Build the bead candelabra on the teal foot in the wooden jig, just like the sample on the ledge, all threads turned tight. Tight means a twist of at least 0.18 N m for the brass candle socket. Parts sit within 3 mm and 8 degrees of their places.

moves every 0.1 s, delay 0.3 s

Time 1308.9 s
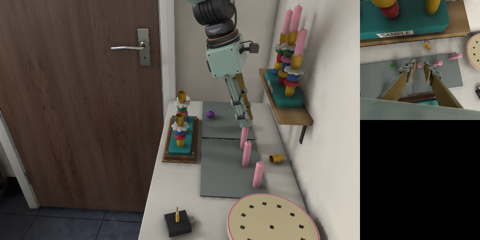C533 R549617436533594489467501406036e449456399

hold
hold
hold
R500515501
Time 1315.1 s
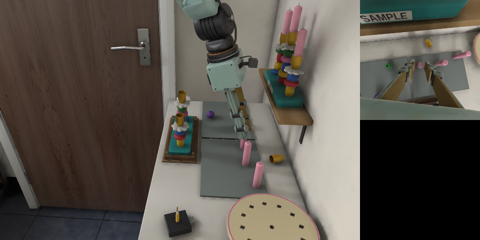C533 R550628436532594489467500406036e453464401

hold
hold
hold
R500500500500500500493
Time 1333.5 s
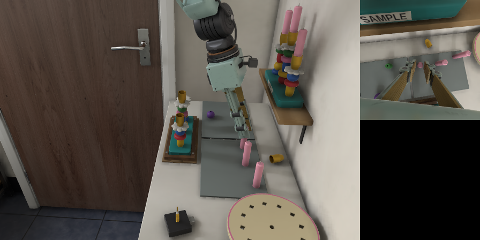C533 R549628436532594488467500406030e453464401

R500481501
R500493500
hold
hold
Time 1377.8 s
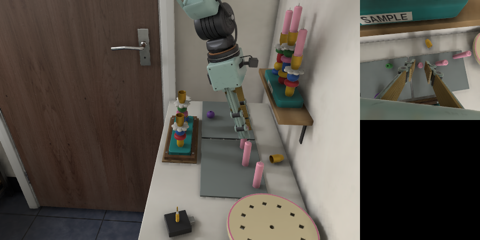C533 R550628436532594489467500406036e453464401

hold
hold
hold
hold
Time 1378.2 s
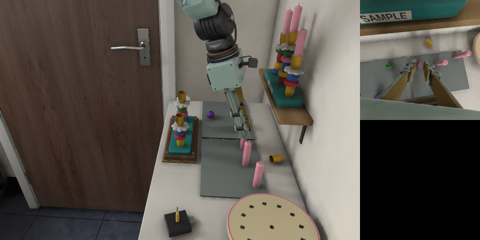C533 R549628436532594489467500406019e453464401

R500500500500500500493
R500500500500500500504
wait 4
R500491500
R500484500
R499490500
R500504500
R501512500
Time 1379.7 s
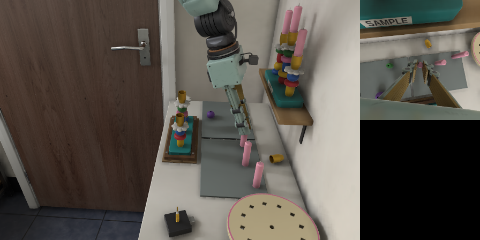C533 R549627436532594488467500406018e453463401

hold
R500500499500500500511
hold
R500500500
hold
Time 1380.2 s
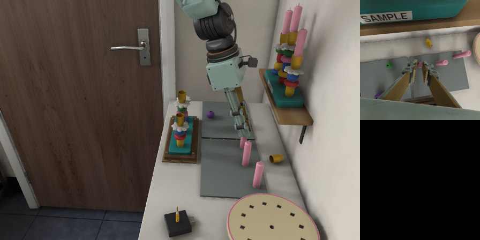C533 R549628436532594489467500406018e453464401

hold
hold
hold
hold
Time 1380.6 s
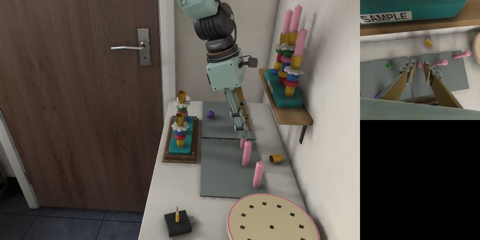C533 R549628436532594489467500406030e453464401

hold
R500483500
R500468500500500500506
R499467500
R501480500
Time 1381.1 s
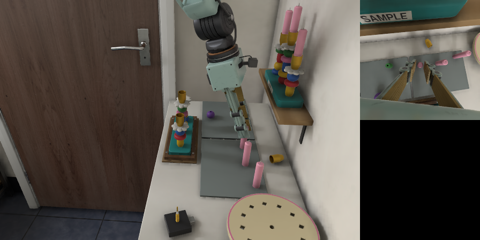C533 R549627436532594488467500406030e452462401

R501493499
hold
hold
hold
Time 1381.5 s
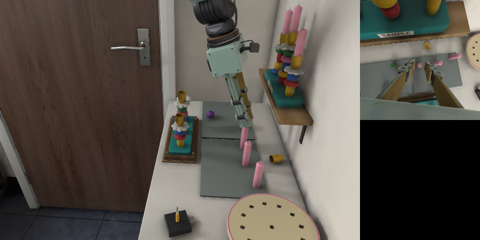C533 R549616436532594489467500406036e449456399

hold
hold
R500515501
R500529501
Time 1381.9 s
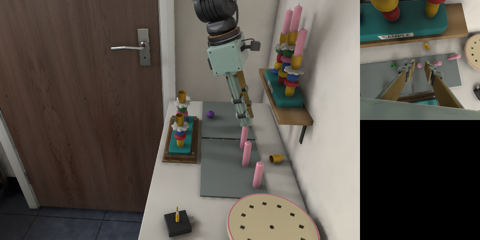C533 R549616436532594489467500406036e449456399

R501533501
R500523500
R499510500
hold
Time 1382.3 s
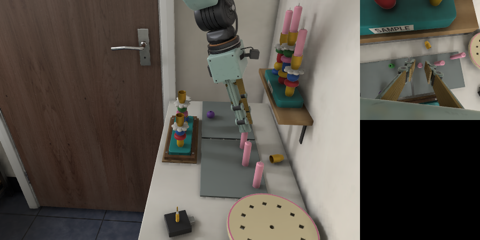C533 R550626436532594488467499406036e452462401

hold
R500500500500500500478
hold
hold
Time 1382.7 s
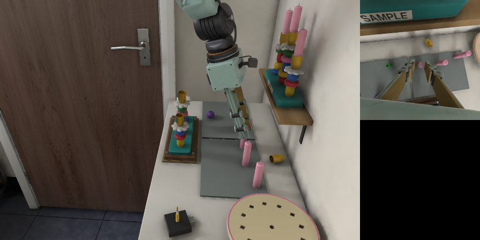C533 R549628436532594489467500406036e453464401

hold
hold
hold
R500500500500500500493
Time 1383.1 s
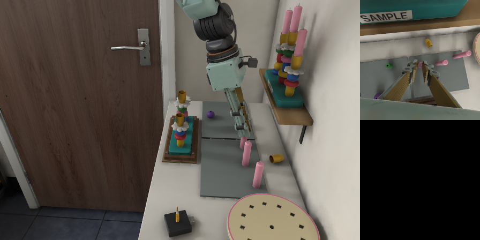C533 R549628436532594488467500406018e453464402

R500500500500500500504
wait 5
R500491500
R500484500
R499489500
R500504500
R501512500
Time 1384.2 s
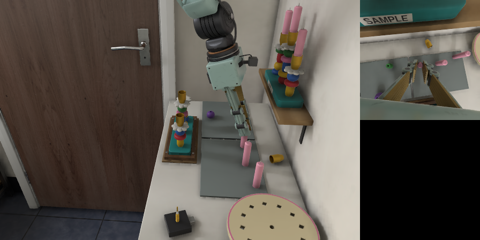C533 R549624436533594488467500406018e452462401

R501510500
R500506500
hold
hold
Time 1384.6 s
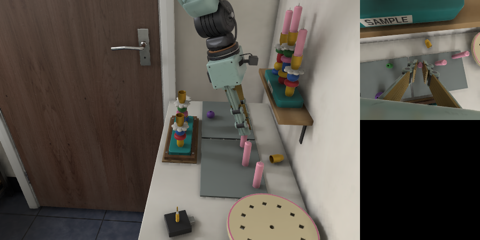C533 R549627436532594488467500406018e452464401

hold
R500500500500500500511
hold
hold
hold
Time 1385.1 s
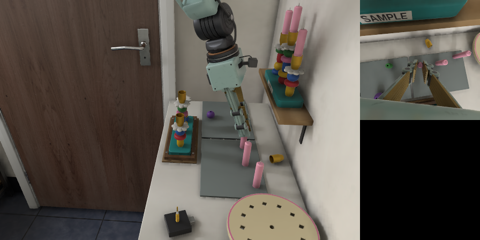C533 R549628436532594488467500406018e453464401

hold
hold
hold
hold
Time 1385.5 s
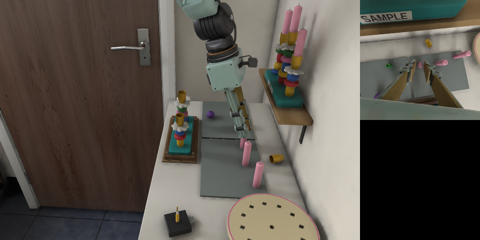C533 R549628436532594488467500406030e453464401

R500483500
R500468500500500500506
R499467500
R500481500
R501493499500500501500
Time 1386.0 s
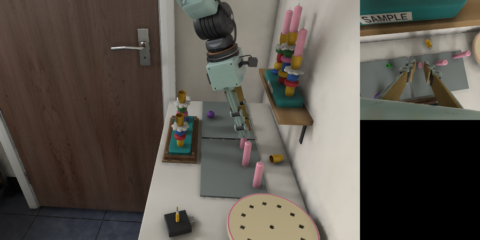C533 R550623436533594488467500406030e450459400

hold
hold
hold
hold
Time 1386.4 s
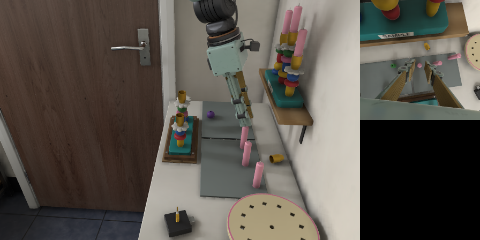C533 R549616436532594489467500406036e449456398

hold
R500515501
R500529501
R500533500
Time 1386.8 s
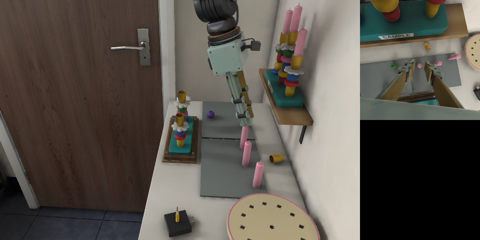C533 R549616436532594489467500406036e449456399

R500523499
R500510500
hold
hold
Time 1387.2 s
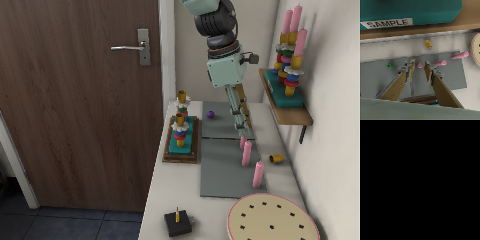C533 R550627436532594489467500406036e453463401

R500500500500500500478
R500501500
hold
hold
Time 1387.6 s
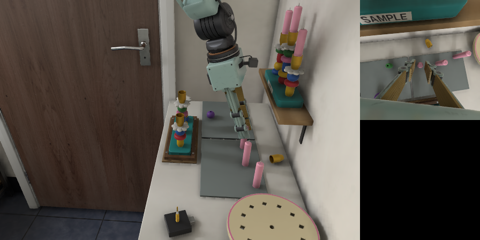C533 R550628436532594489467500406036e453464401

hold
hold
R500500500500500500493
R500500500500500500504
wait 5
R500491500
R500484500
R499490500
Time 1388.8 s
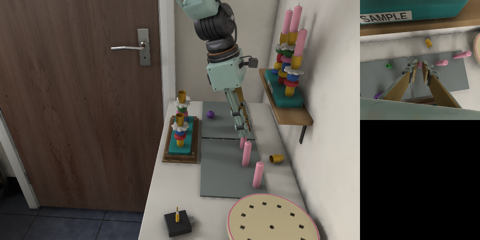C533 R549628436532594489467500406018e453464401

R500504500
R501511500
R500510500
hold
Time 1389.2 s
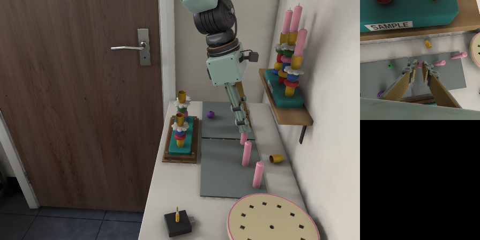C533 R549625436532594489467500406018e452462401

R500503500
hold
hold
R500500500500500500511
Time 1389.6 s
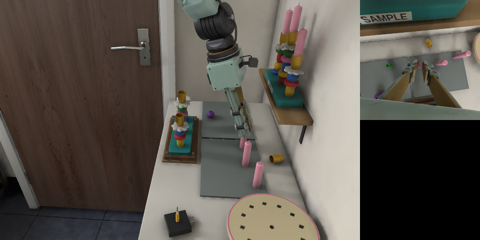C533 R549628436532594489467500406018e453464401

hold
hold
hold
hold
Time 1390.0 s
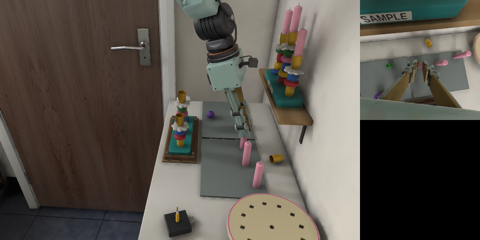C533 R549628436532594489467500406030e453464401

hold
R500483500
R500468500500500500506
R499466500
R500480500
R500493500
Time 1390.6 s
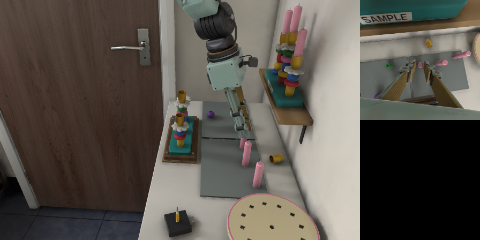C533 R550623436532594489467500406030e450459400

hold
hold
hold
hold
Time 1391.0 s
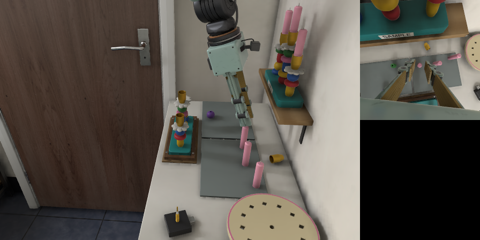C533 R549615436532594489467500406036e449456399

hold
R500515500
R501530500
R501533500
R500522499
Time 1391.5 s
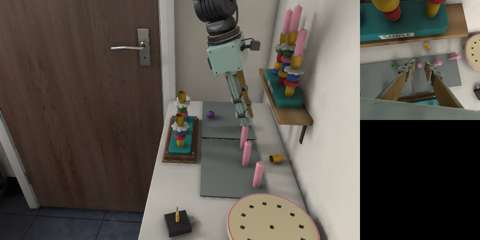C533 R549617436532594489467500406036e449458399

R499510500
hold
hold
R500499500500500500478
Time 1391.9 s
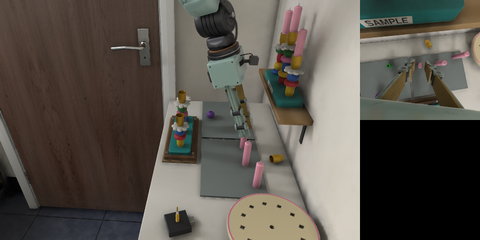C533 R550628436532594489467500406036e453464401

hold
hold
hold
hold
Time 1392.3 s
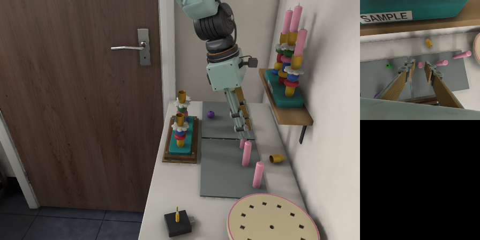C533 R549628436532594489467500406034e453464401

hold
R500500500500500500493
R500500500500500500504
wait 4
R500491500
R500484499
R499490499
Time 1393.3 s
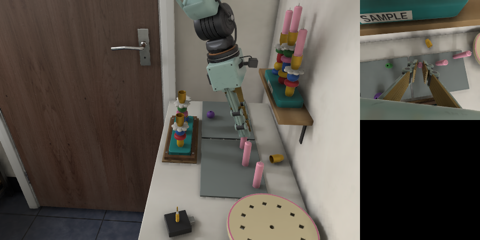C533 R549628436532594489467500406018e453464401

R500504500
R501511500
R500510500
R500506500
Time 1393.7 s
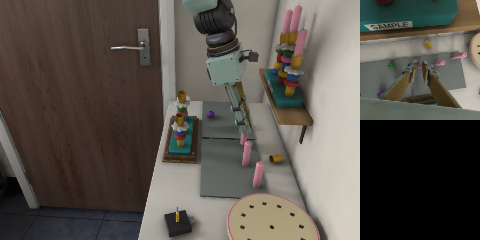C533 R549624436532594489467500406018e452462401

R500503500
hold
hold
R500500500500500500511
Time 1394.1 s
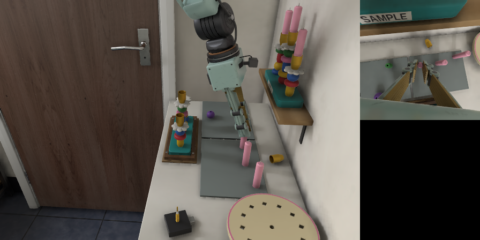C533 R549628436532594488467500406018e453464401

hold
hold
hold
hold
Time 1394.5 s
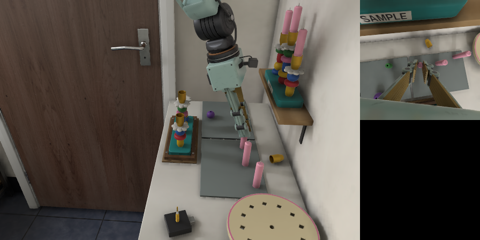C533 R549628436532594489467500406026e453464401

hold
R500483500
R500468500500500500506
R499467500
R500480500
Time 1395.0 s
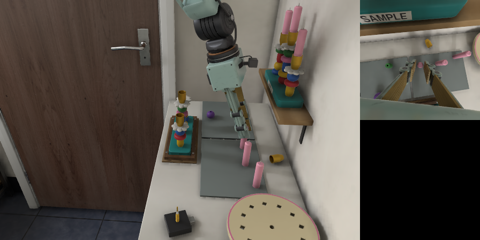C533 R550623436532594489467500406030e452462401

R500493500
hold
hold
R501500500
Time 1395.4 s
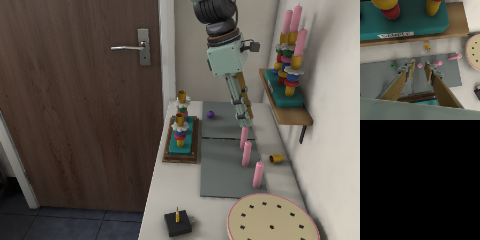C533 R549616436532594489467500406036e449456399

hold
hold
hold
R500516500
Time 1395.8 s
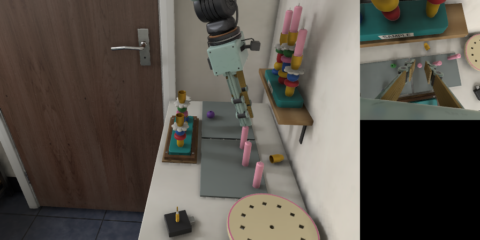C533 R549616436532594489467500406036e449456399

R500530500
R501533500
R500522499
R500510500
hold
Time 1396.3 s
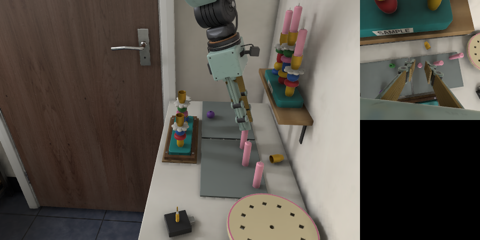C533 R550624436532594488467499406036e452462401

hold
R499499500500501500478
hold
R500500500500500500500
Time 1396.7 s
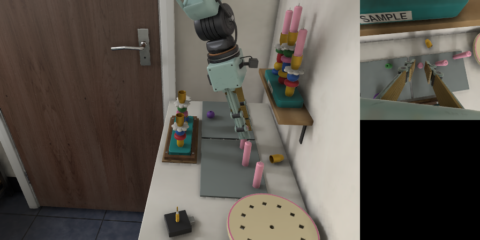C533 R550628436532594489467500406036e453464401

hold
hold
hold
R500500500500500500493
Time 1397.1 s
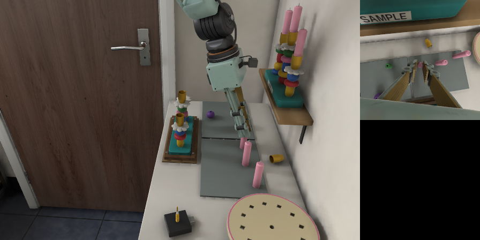C533 R549628436532594488467500406019e453464401

R500500500500500500504
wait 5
R500493500
R500487500
R499491500
R500502500
R501509500
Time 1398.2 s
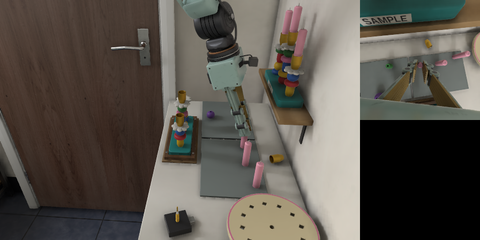C533 R549625436532594489467500406018e452462401

R500509500
R500506501
hold
hold
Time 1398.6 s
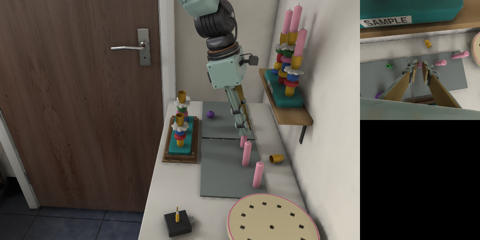C533 R549627436532594488467500406018e453463401

hold
R500500499500500500511
hold
R500500500
hold
